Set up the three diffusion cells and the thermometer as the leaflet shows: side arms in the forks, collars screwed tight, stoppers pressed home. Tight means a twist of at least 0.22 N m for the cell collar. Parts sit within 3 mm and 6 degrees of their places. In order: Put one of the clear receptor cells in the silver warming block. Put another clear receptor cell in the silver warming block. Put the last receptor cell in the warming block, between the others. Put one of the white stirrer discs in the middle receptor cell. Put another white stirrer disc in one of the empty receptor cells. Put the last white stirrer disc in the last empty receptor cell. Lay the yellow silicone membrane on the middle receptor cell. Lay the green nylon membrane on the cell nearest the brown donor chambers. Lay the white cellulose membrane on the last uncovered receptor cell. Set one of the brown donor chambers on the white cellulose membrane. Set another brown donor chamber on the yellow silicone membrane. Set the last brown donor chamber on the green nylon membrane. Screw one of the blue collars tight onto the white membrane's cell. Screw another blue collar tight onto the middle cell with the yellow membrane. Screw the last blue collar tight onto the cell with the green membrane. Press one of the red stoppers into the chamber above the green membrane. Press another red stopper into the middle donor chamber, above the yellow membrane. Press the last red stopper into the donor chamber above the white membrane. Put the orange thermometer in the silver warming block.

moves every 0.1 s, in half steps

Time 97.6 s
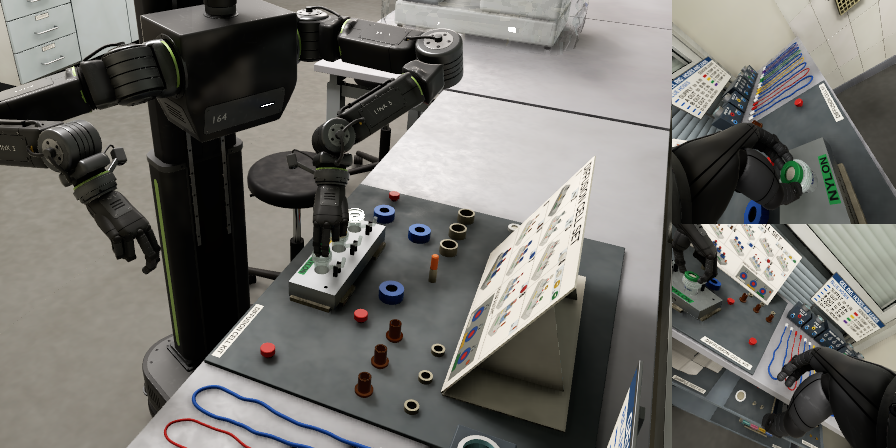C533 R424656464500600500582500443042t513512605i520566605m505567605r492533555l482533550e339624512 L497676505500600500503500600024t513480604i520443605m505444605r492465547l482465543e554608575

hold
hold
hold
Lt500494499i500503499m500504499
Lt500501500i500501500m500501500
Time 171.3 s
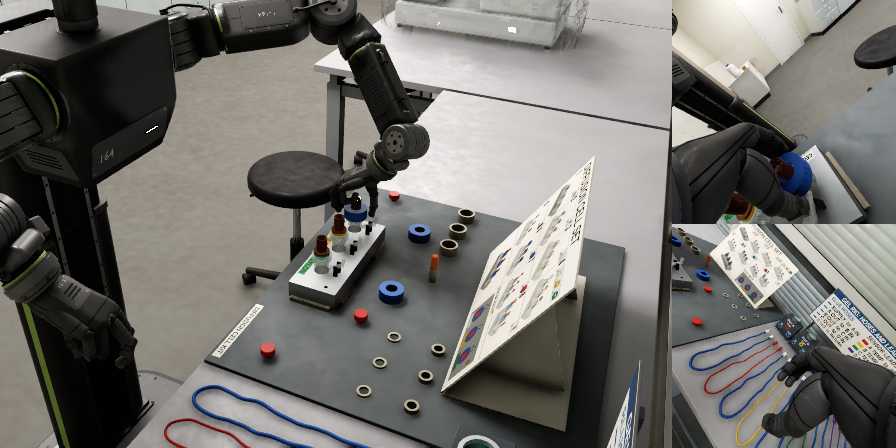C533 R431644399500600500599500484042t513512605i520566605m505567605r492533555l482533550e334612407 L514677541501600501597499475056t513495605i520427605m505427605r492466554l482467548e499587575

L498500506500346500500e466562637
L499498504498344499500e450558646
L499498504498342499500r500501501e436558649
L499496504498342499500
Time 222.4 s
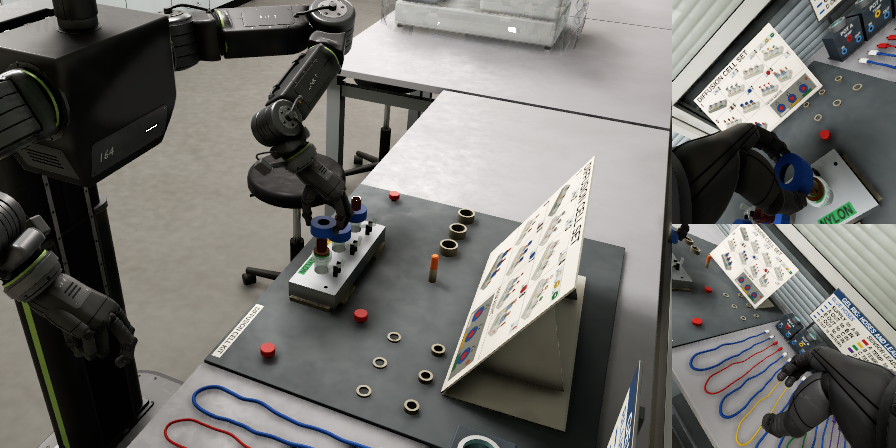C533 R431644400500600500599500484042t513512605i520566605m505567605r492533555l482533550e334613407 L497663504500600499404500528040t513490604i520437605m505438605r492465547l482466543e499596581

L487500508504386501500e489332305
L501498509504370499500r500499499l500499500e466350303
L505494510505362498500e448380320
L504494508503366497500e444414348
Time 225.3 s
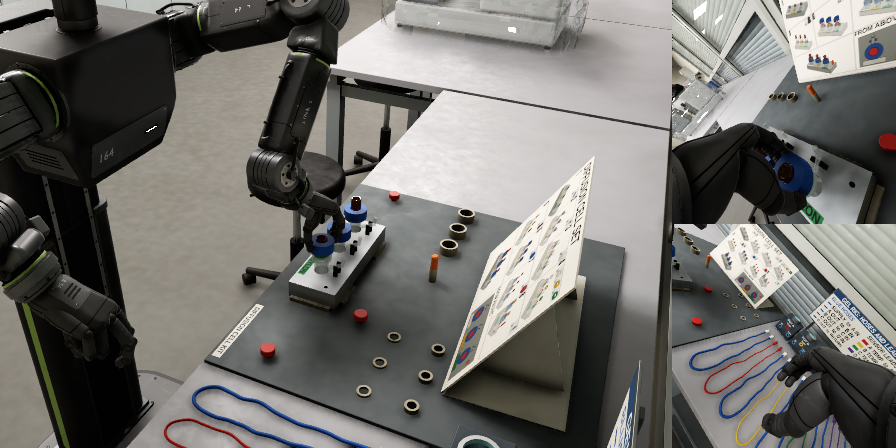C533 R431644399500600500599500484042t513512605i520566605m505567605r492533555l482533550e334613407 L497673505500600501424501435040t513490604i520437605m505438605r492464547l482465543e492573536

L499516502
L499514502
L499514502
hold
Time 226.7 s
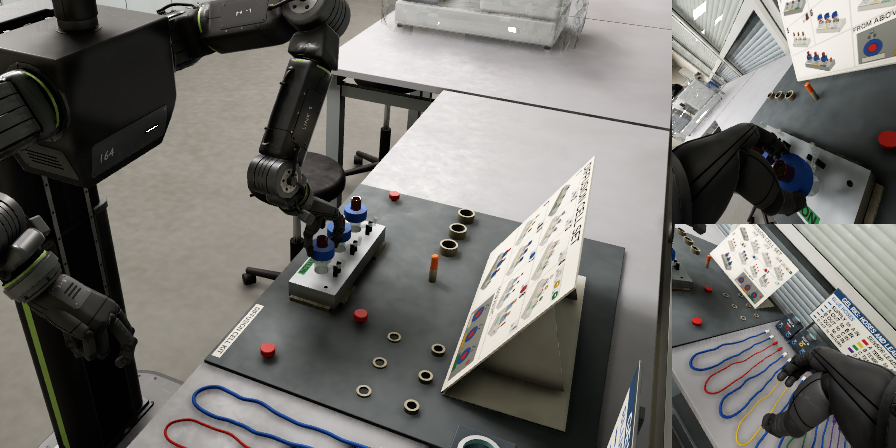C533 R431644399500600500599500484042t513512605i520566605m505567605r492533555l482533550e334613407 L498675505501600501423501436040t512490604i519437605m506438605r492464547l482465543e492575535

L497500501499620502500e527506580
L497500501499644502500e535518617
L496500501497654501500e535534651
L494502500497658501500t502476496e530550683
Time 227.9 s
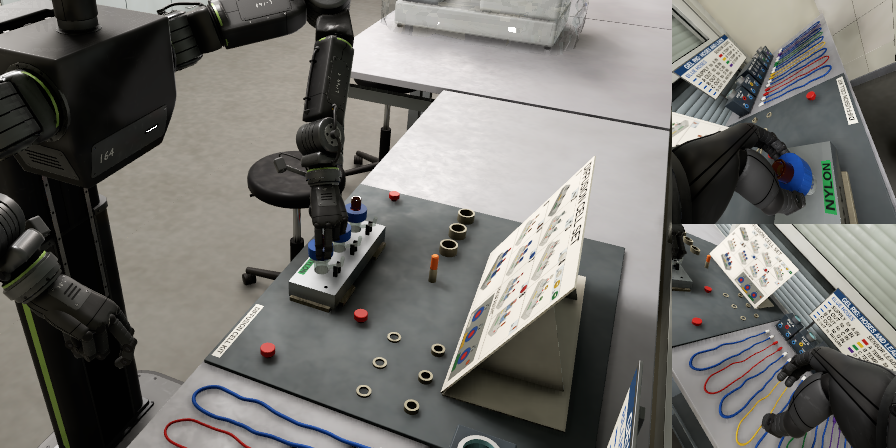C533 R431644399500600500599500484042t513512605i520566605m505567605r492533555l482533550e334613407 L497676504501600502487499599040t512489604i519436605m505437605r492464547l482465543e496582582

L501500503497548501500e502500494
L501500503497544501500
L499500502497544501500
L499502502500564500500
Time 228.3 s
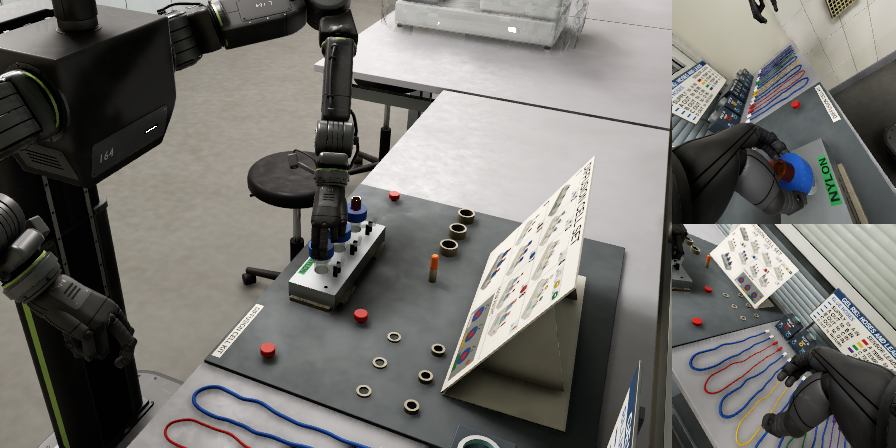C533 R430644399501600500599499484042t513512605i520566605m505567605r492533555l482533550e334613407 L497676504501600501511499599040t513489604i519437605m505438605r492464547l482465543e496584584

L499502504502596501500
L498500506501626503500
L495500507499646504500
L496500505498656506500e522552414
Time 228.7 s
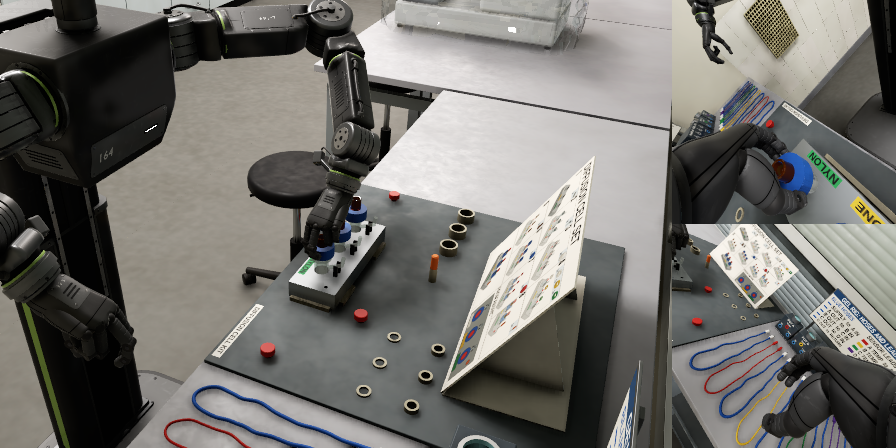C533 R430644399501600500599499484042t513512605i520566605m505567605r492533555l482533550e334613407 L497676504502600502561497579040t514489604i519437605m505438605r492464547l482465543e497599585

L498500506498658506500e525524384
L498500506501660504500t500477496m500512497e523492364
Re498500499 L499500504501660503500e516466349
L501500503502660501500e502436335
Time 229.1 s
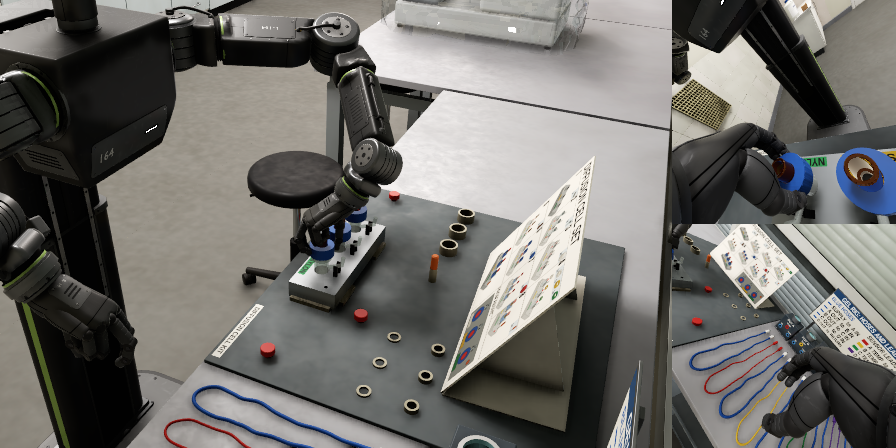C533 R431644399500600500599500484042t513512605i520566605m505567605r492533555l482533550e334613407 L496676505501600499600499508040t513490604i519437605m505438605r492464547l482465543e501600568

L501500503504660501500e485414329
L503500503504636501500e476420349
L504498506504590499500
L505498504504548499500t499475495
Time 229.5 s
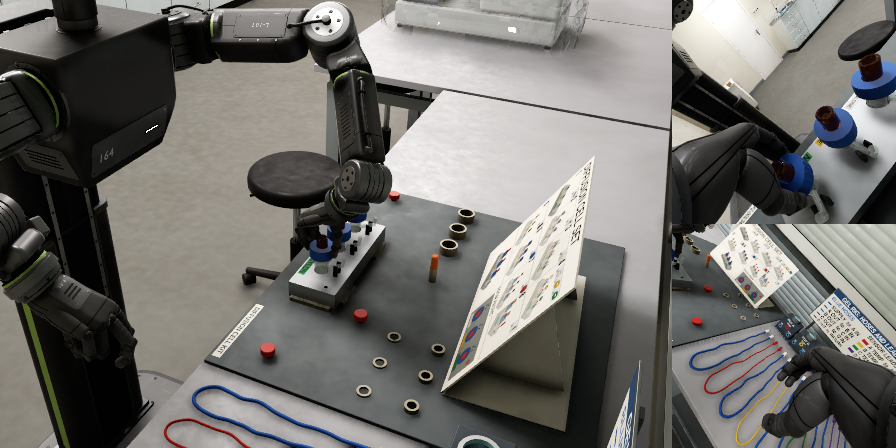C533 R430644399500600500599500484042t513512605i520566605m505567605r492533555l482533550e334613407 L496676505500600499580500439040t513490604i519437605m505438605r492464547l482465543e499589546

hold
hold
hold
hold
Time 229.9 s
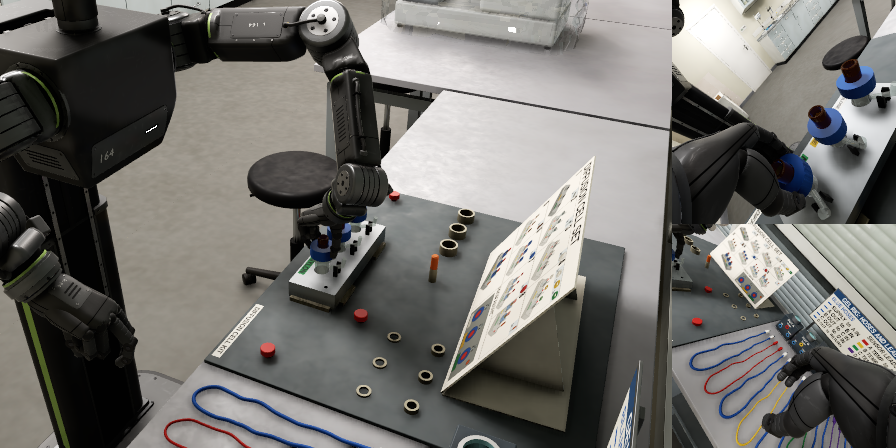C533 R431644399500600500599500484042t513512605i520566605m505567605r492533555l482533550e334613407 L497676505500600501574500433040t511490604i519437605m505438605r492464547l482465543e498587543

Lt501488499i500506499m500506498
Lt501500500i500501500m500501500
Lt500501500i500499500m500499500
Lt500501500i500498500m500499500
Lt499501500i500498500m500498500
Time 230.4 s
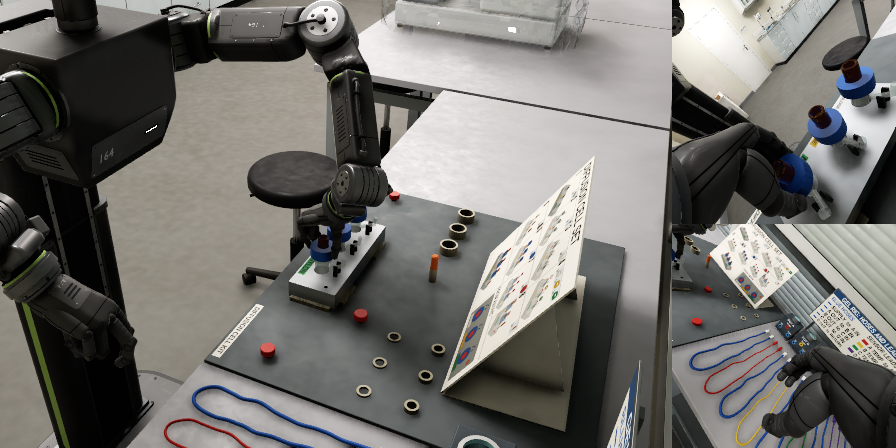C533 R431644399500600500599500484042t513512605i520566605m505567605r492533555l482533550e334613407 L497676505500600501574500433045t512492604i520435605m505436605r492464547l482465543e498587543

Lt500502500i500497500m500497500
Lt500505500i500493500m500490500r500501503l500501502
Lt501503500i500493500m500492500
Lt501501500r500502506l501502505
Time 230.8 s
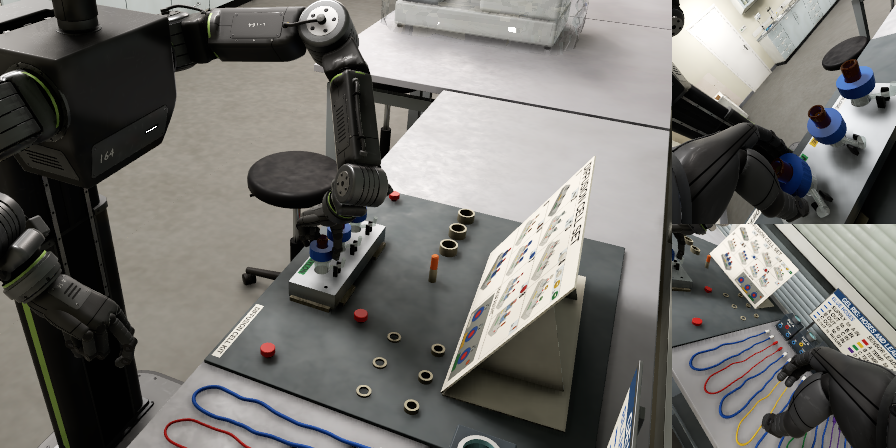C533 R431644399500600500599500484042t513512605i520566605m505567605r492533555l482533550e334613407 L497676505500600501574500433056t512496604i520429605m505428605r492465549l482466545e498587543

Lr500500503l500500503
L497500503498474499500i500499500r500500503l500500503
L497500501498430499500t500499500r500500502l500500501
L497500501498388499500l500500501e518526585
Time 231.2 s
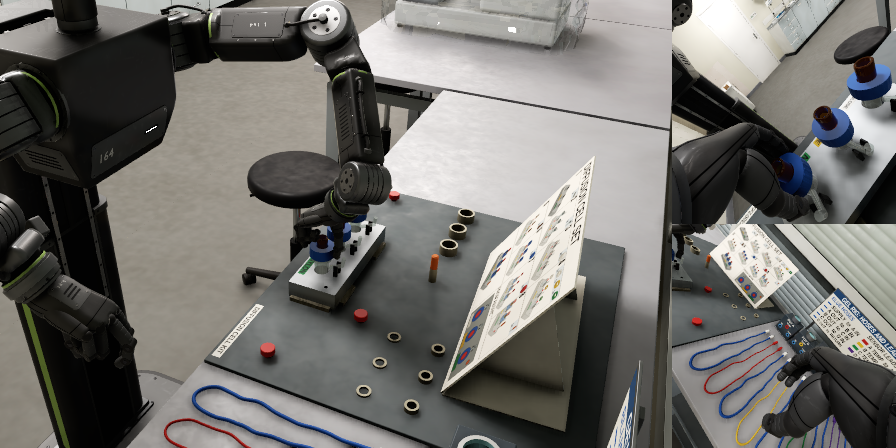C533 R430644399500600500599500484042t513512605i520566605m505567605r492533555l482533550e334613407 L497676505501600500585499447056t512495604i520427605m505427605r492465553l482466548e498588545

L499500502500362500500l500500501e518540621
L499498502499348502500r500500501e513554647
L499498502497344501500r500501502l501501502e502556660
L499498502497340501500
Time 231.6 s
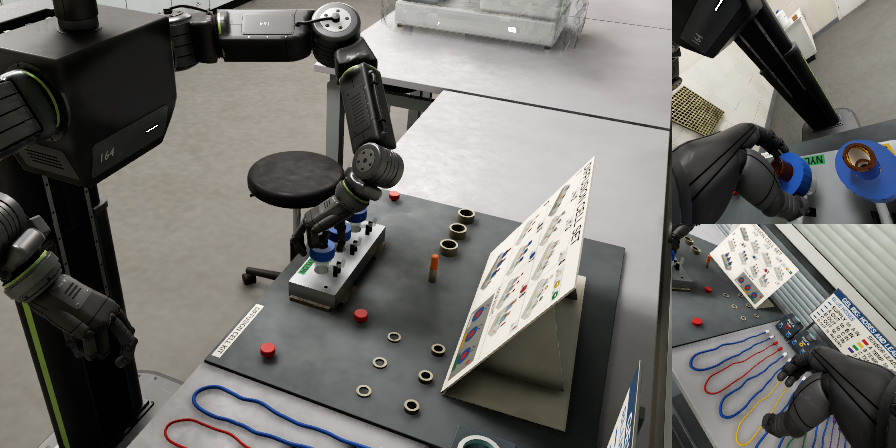C533 R431644399500600500599500484042t513512605i520566605m505567605r492533555l482533550e334613407 L497677505501600501598499521055t512495604i520427605m505427605r492466555l482467550e501594564

L499496502498340499500e479526648
L499496502497342501500
L500496500496346499500e472492601
L499496497496358501500
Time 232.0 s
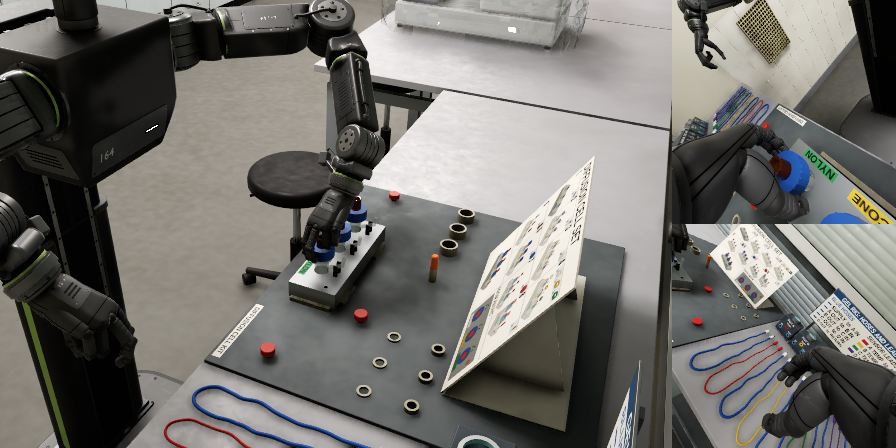C533 R431644400500600500599500484042t513512605i520566605m505567605r492533555l482533550e334613407 L498677505502600503551496586055t512495604i520427605m505427605r492466556l482467550e498596583

L497496497494380500500e487448531
L492494497493400502500e491460520
L491494497493416502500e490504528
L490496499495416502500
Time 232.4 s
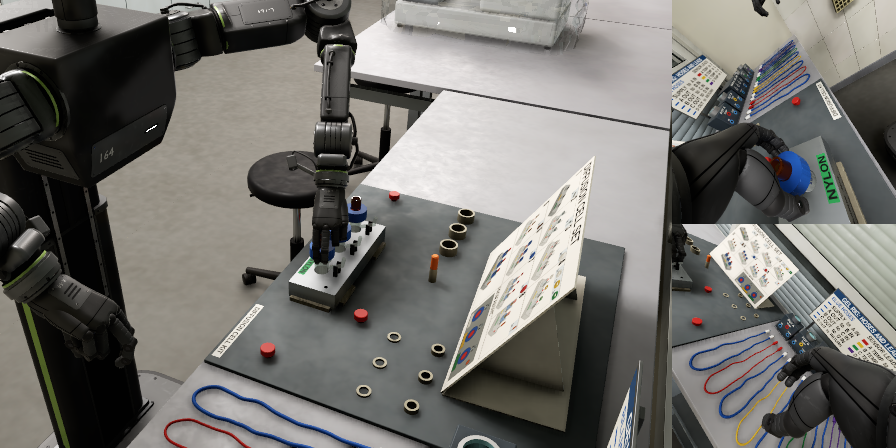C533 R431644399500600500599500484042t513512605i520566605m505567605r492533555l482533550e334612407 L497677505500600503500497600055t512495604i520427605m505427605r492466556l482467550e496591588

L496498499496394499500
L504496499497370497500
L509494499496350494500e500592489
L511490500494344494500e512574455
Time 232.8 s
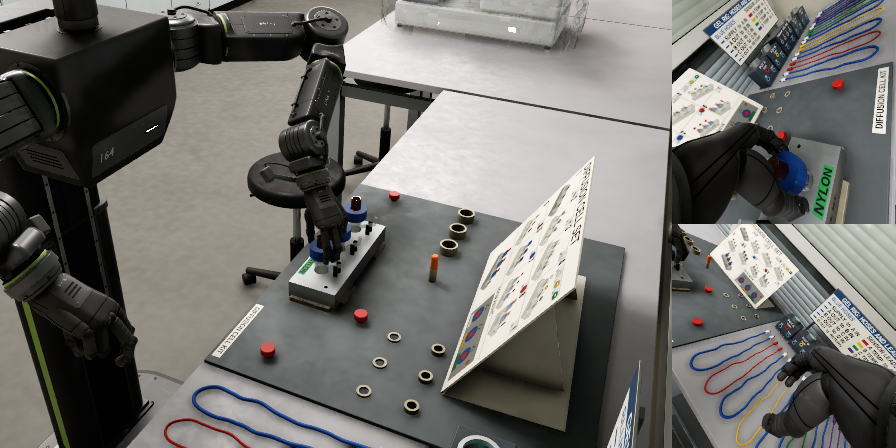C533 R431644400500600500599500484042t513512605i520566605m505567605r492533555l482533550e334613407 L497677505498600503440496580055t512495604i520427605m505427605r492466556l482467550e494604593

L505492498494352494500e527538414
L498496495495364496500e543456356
Re500500500 L497498497499366496500e542370294
L502496505502358494500e520328261
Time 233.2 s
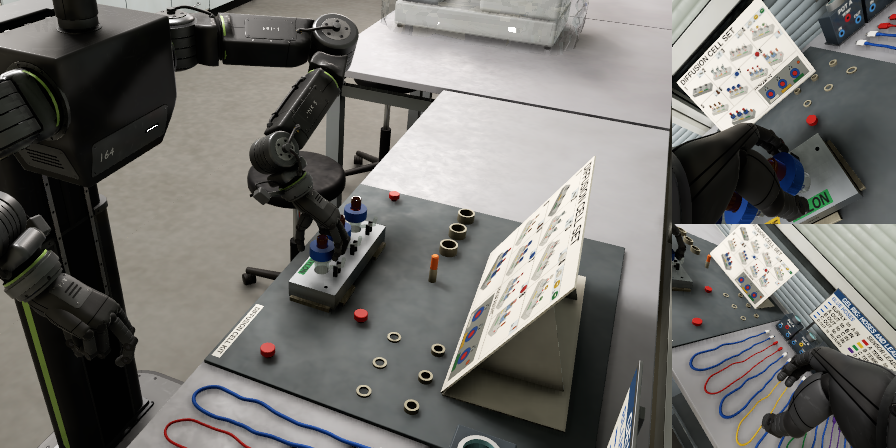C533 R431644400500600500599500484042t513512605i520566605m505567605r492533555l482533550e334612406 L496677503496600498402497520056t512495604i520427605m505427605r492466556l482467550e500603576

L510492512506348494500e489342269
L514490515507342492500e466382303
L509490512506368494500e465430360
L504492508506412496500e474466412
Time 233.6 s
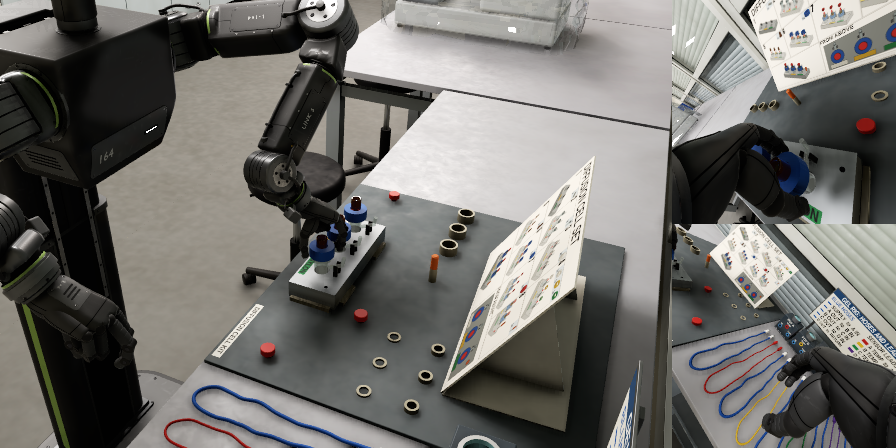C533 R430644399500600500599500484042t513512605i520566605m505567605r492533555l482533550e334613407 L497677504499600499415499448056t512495604i520427605m505427605r492466556l482467550e498583546

L501494504503454497500
hold
hold
hold
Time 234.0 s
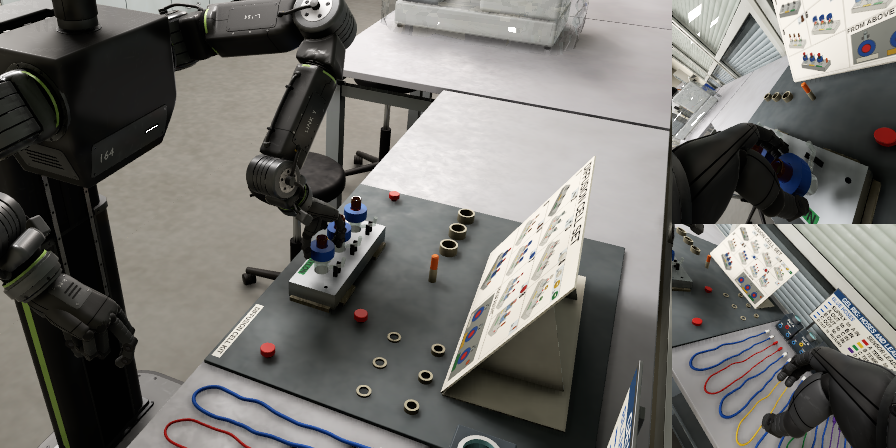C533 R431644399500600500599500484042t513512605i520566605m505567605r492533555l482533550e334613407 L497676505500600500422500437056t512495604i520427605m505427605r492466556l482467550e496581541

Lt500499500i500501500
Lt500495500i500505500m500505500
hold
Lt500495500i500505500m500505500
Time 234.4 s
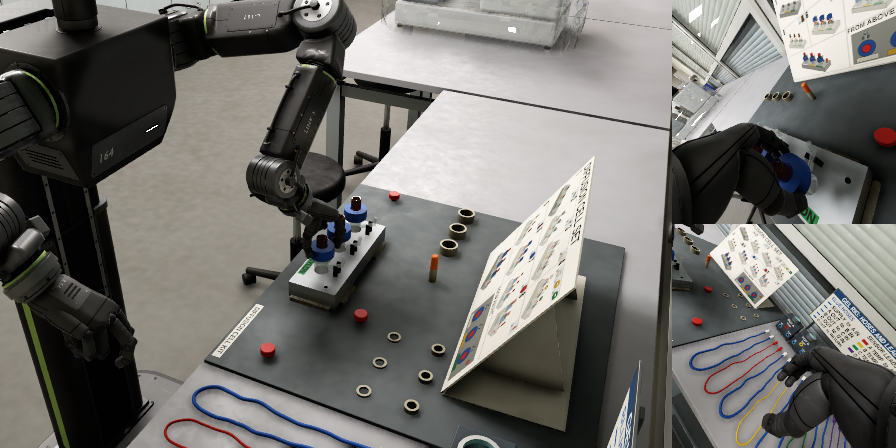C533 R431644399500600500599500484042t513512605i520566605m505567605r492533555l482533550e334613407 L497676505500600500422500437047t513491604i520431605m505431605r492466556l482467550e496581541

Lt500495500i500505500m500505500
Li500505500m500505500
Lt500501500i500505500m500505500
Lt500495500i500502500m500502500
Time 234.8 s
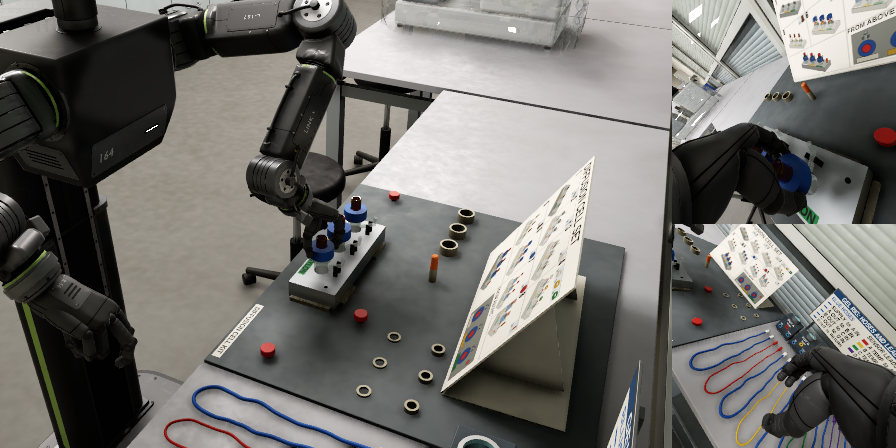C533 R431644399500600500599500484042t513512605i520566605m505567605r492533555l482533550e334613407 L497676505500600500422500437043t513491605i520436605m505435605r492466556l482467550e496581541

Lt501486498i500505499m500505498r500500498l500500498
Lt502476496i499508499m500508498
Lt502476495i499510498m500510497r500500497
L501498504500528500500t501476495i499512498m500512497l501500498
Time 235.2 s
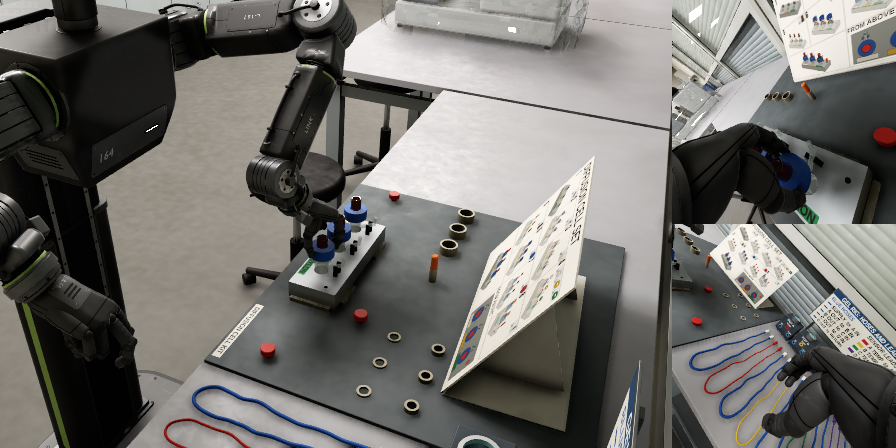C533 R431644399500600500599500484042t513512605i520566605m505567605r492533555l482533550e334613407 L497676505500600500422500437040t513487604i520435605m505434605r492466553l482467548e496581541

L501498503500574500500r500500498
L501498503500616500500r500500498l501500498e499462538
L499500504502644501500r500500498l500500498e509476575
L495500502501656503500e519504626
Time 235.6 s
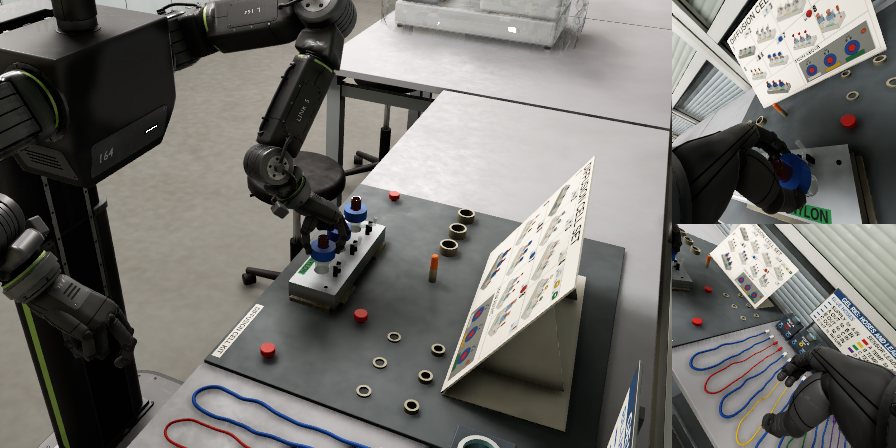C533 R430644399501600500599499484042t513512605i520566605m505567605r492533555l482533550e334613407 L498676504500600500401500489040t513488605i520436605m505435605r492467551l483467546e496577545

L495500502501660503500r500500498l500500498e522536671
L495500502500660500500e512558698
L497500503498660499500r500500498l500499498e496556690
L496500505496660499500e483544655
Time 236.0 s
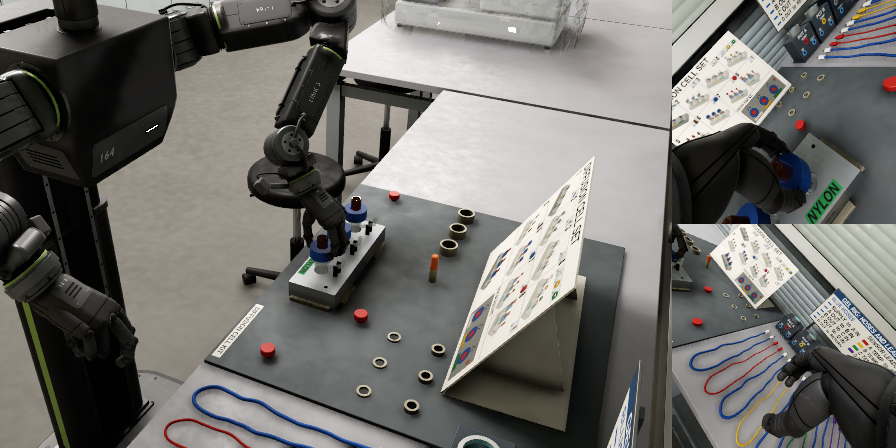C533 R431644400500600500599500484042t513512605i520566605m505567605r492533555l482533550e334613407 L497676504499600502425497566040t513488605i520436605m505435605r492467549l482467544e499583571

L496500505496662499500e481504595
L496500505496642501500r499499499l500499499e486480540
L499498504494608500500e493474508
L501498503494576500500e498482493
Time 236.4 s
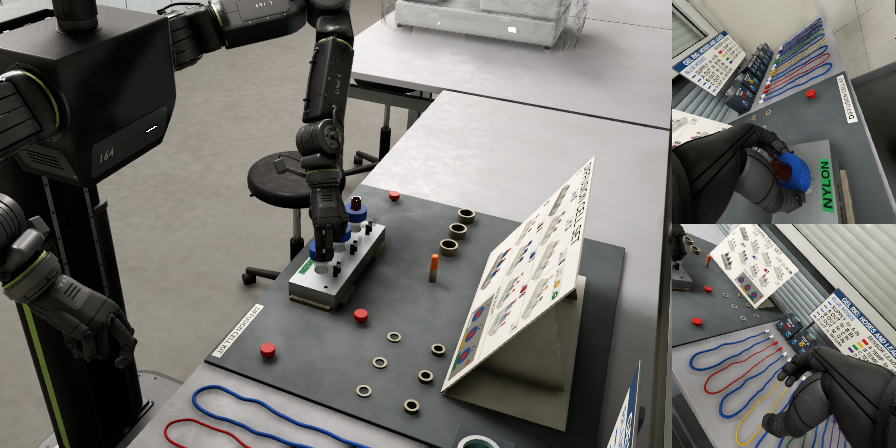C533 R431644399500600500599500484042t513512605i520566605m505567605r492533555l482533550e334613407 L497677505500600502486498599040t512487605i520436605m505434605r492466548l482466543e497582582

L504498501496556501500e501490492
L502498501498548499500r500499499l500499500
L501500498498544499500e502538518
L500500500497544501500e501560534
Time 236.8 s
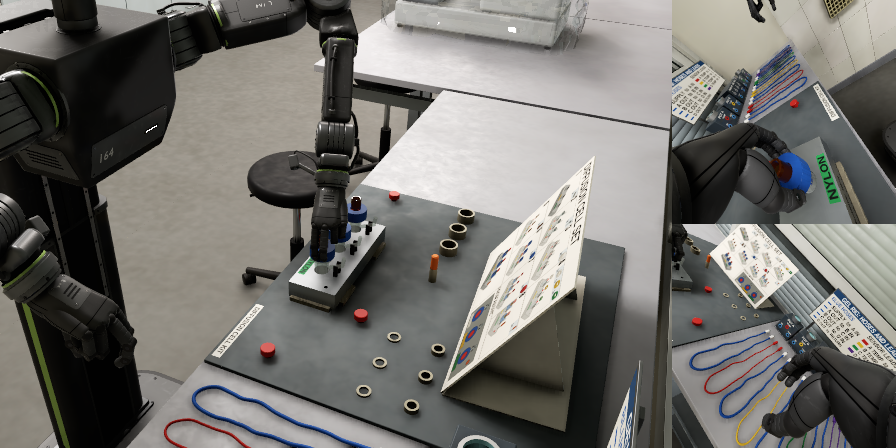C533 R430644399501600500599499484042t513512605i520566605m505567605r492533555l482533550e334613407 L497677504501600501512499599040t513487605i520436605m505435605r492465547l482465543e497583582

L499500502499564502500
L499500504499596502500
L497500503499628502500
L497500503499648504500e518570443
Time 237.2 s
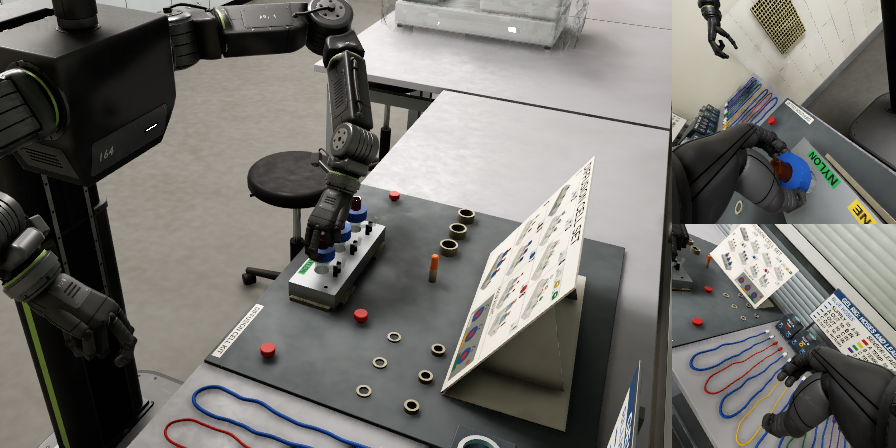C533 R430644400500600500599499484042t513512605i520566605m505567605r492533555l482533550e334612407 L497677505502600502556497583040t513487605i520436605m505435605r492465547l482465543e497596586

Re503504499 L497500503499658504500
L499498504499660504500
L499498504499662504500e519496364
Re500496500 L499500502501662503500e510466348
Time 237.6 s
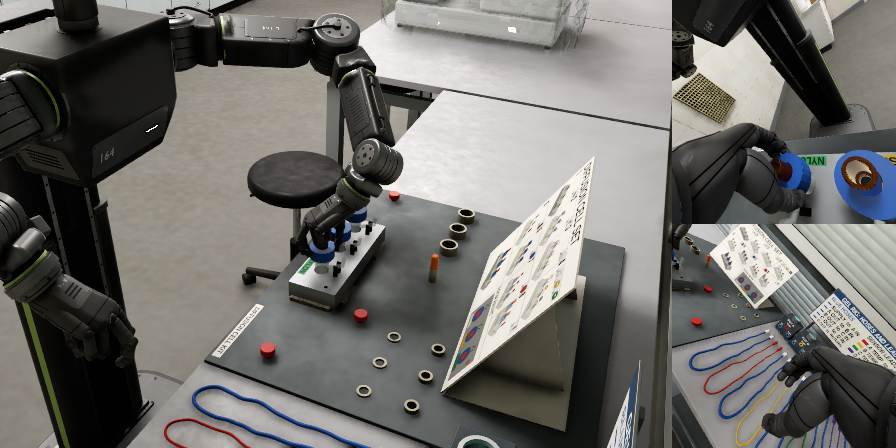C533 R431644399500600500599500484042t513512605i520566605m505567605r492533555l482533550e334613407 L497677505501600500599499514040t513487605i520436605m505435605r492465547l482465543e500601571

L499500502502662501500e498434334
L499500502502662501500e481412328
L503498503504636499500e472418352
L502498505504592499500
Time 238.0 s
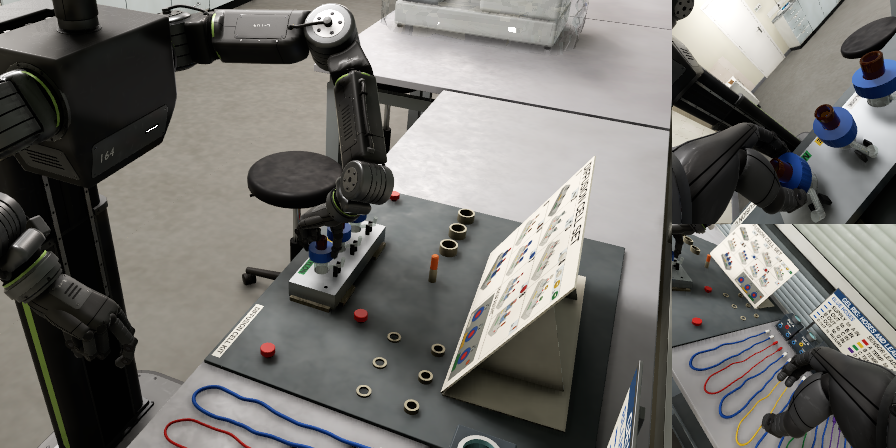C533 R431644399500600500599500484042t513512605i520566605m505567605r492533555l482533550e334613407 L497677505500600499580500440040t514488605i520436605m505435605r492465547l482465543e499591548

hold
hold
L502498505
hold
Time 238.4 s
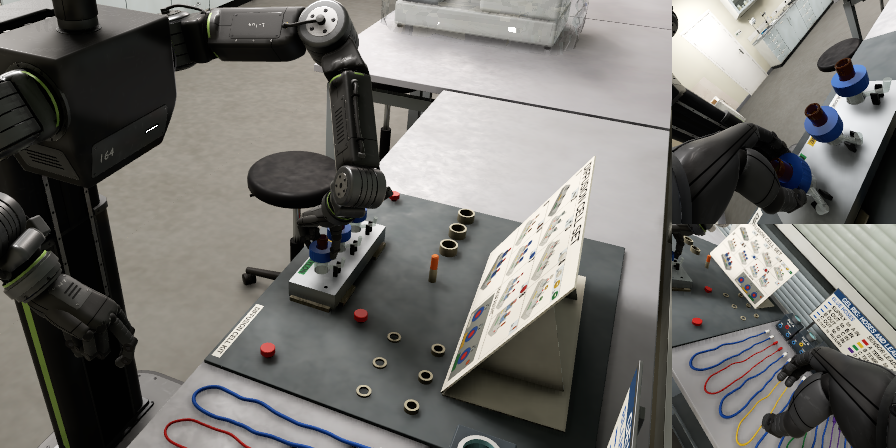C533 R431644399500600500599500484042t513512605i520566605m505567605r492533555l482533550e334613407 L497677505500600500571500429040t514488605i520436605m505435605r492465547l482465543e498587542

hold
Lt499488498i499506499m500505499r500499500
Lt501500500i500501500m500501500r500500499
Lt500501500i500499500m500499500r500501500
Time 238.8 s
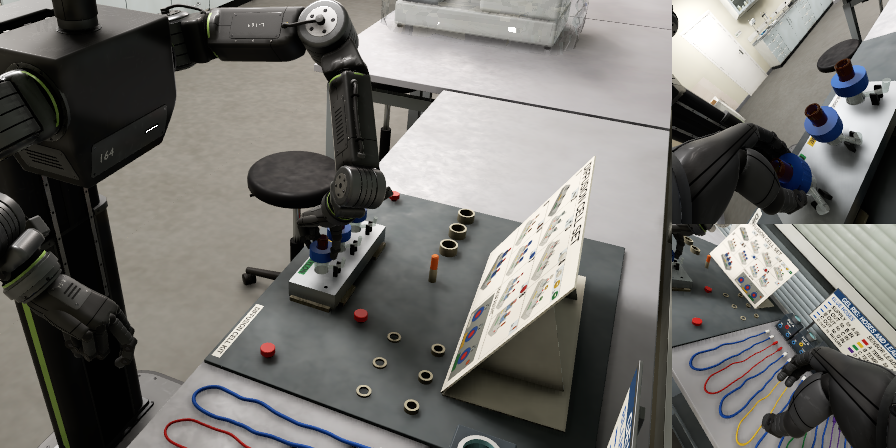C533 R431644399500600500599500484042t513512605i520566605m505567605r492533555l482533550e334613407 L497677505500600500571500429042t514490605i520435605m505435605r492465547l482465543e497587542

Lt500501500i500498500m500498500r500501500
Lt500501500i500497500m500497500
Lt500502500i500497500m500497500
Lt499506500i500493500m500494500r500500502l500502502
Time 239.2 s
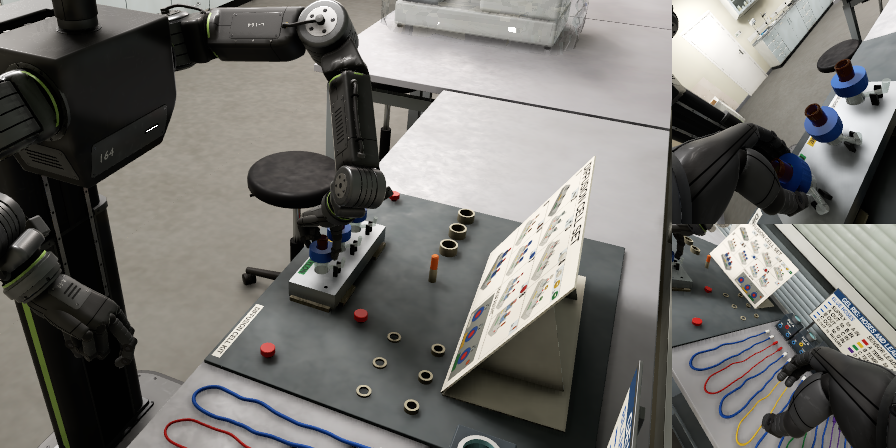C533 R431644399500600500599500484042t513512605i520566605m505567605r492533555l482533550e334613407 L497677505500600501571500429047t514491605i520432605m505431605r492466547l482465543e497587541

Lt499504500r500500504l500501502
Lr500501504l500502504
hold
L499500502500476500500r500499503
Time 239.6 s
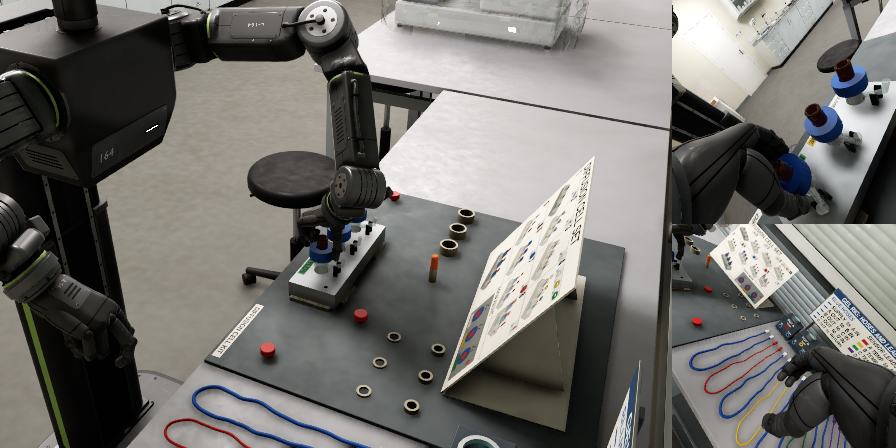C533 R431644399500600500599500484042t513512605i520566605m505567605r492533555l482533550e334613407 L497677505500600501571500429056t513495605i520427605m505427605r492466551l482467547e497587541

L497500501498432499500r500499503l500500501
L497500501498390499500l501500501e519526583
L499500504498362499500r500500502l501500501e521538618
L499500504500350500500l500500501e516554644
